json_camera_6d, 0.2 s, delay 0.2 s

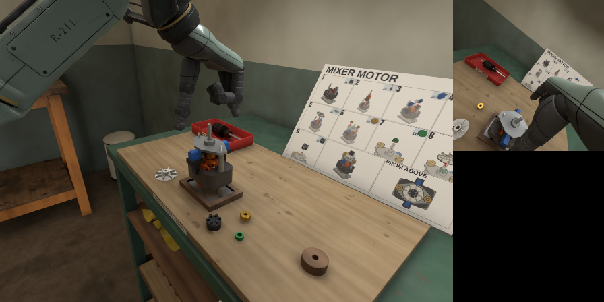R -30 -71 493, -2 89 45, 78 -27 56, 79, tips 20 -12 148, 20 121 150, 8 52 89, -13 48 79. Camera 350, 2 -90 -43
{"arm": {"position": [-0.030, -0.071, 0.493], "rotation": [-0.621, -0.360, 0.697, 0.784, -0.266, 0.561], "gripper": 0.079, "thumb": [0.020, -0.012, 0.148], "index": [0.020, 0.121, 0.150], "middle": [0.008, 0.052, 0.089], "ring": [-0.013, 0.048, 0.079]}}

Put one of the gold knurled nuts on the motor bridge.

{"arm": {"position": [-0.033, -0.075, 0.497], "rotation": [-0.621, -0.360, 0.697, 0.784, -0.266, 0.561], "gripper": 0.071, "thumb": [0.019, -0.006, 0.149], "index": [0.019, 0.115, 0.150], "middle": [0.008, 0.052, 0.089], "ring": [-0.013, 0.048, 0.079]}}
